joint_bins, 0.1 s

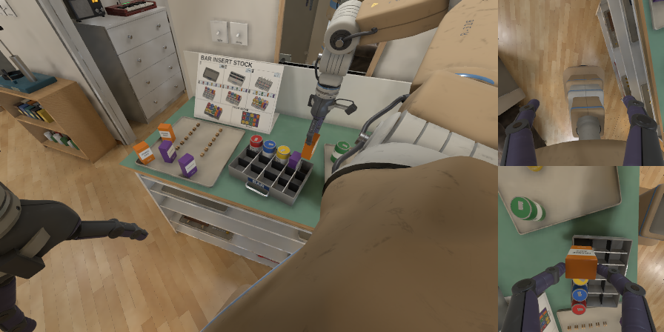R joints 7 116 -26 107 -64 19 6, 232 -583 194, 0 0 -100, -14 99 0, 43, tips 0 -30 146, 0 30 146. L joints 123 -3 -87 102 -84 32 -73, 283 24 310, 0 0 -100, 0 -100 0, 126, tips 0 75 146, 0 -74 147. Torso joints 502. Base. Head -50 48. Camera 71 -64 610, 43 -51 -75, -77 -64 0

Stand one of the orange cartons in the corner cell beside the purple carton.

131 127 123 130 130 126 128 58 128 128 128 128 128 128 128 128 128 128 128 128 128 255 128 128 128 128 128 128 128 128 128 128 128 128
